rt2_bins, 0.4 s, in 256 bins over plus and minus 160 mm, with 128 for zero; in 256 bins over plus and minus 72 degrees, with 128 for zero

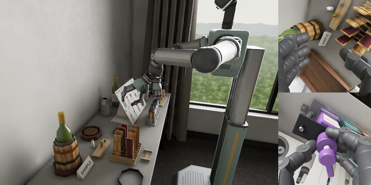R 484 -170 937, 0 0 -100, -56 83 0, 28, tips 0 -20 144, 23 10 144, 0 25 147, -23 13 145. L 565 381 1131, 59 18 -79, -73 -30 -61, 48, tips 0 34 145, 23 -32 147, 0 -32 147, -23 -32 147. Base. Camera 298 1258 1533, 21 -91 -36, -97 -24 3

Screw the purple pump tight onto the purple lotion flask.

0 127 129 128 128 128 41 229 128 128 128 128 128 128 128 128 128 128 128 128 128 128 128 128 128 128 159 128 128 128 128 128 128 128 128 128 128 128 128 128 128 128
